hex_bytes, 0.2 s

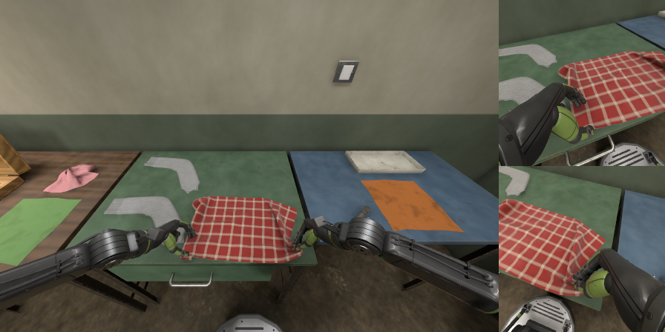R 158 550 241, -46 86 -21, 0 24 97, 0, tips 15 38 125, 23 49 125, 7 48 126, -10 43 56, -22 41 51. L -201 553 246, 50 86 -9, 1 -10 -99, 47, tips 15 -16 124, 24 -78 125, 6 -78 125, -10 -40 66, -22 -40 57. Base. Head 0 41. Camera 1411, 0 66 75, 100 0 0

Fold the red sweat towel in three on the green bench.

800800800800800800FF380080080080080080080080080080080080080080080080080080080080080080380080080080080080080080080080080080080A80F813800800800800800
